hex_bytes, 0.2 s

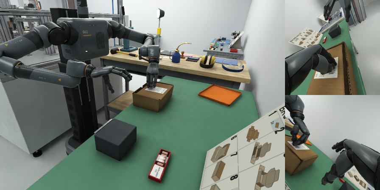R -97 292 700, 67 74 -7, 73 -68 -9, 96, tips 17 -12 122, 29 106 123, 6 107 125, -18 107 121. L 53 364 866, -2 99 -13, 7 13 99, 0, tips 15 -46 121, 24 -51 125, 6 -50 124, -13 -51 121. Base. Camera 1275, 1 44 90, 100 -3 0

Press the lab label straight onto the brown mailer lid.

8008008008008008000008008008008008008008008008008008008007EA7E578376A86E928FE67D793E8A081970386380074A8427F979280C800800800
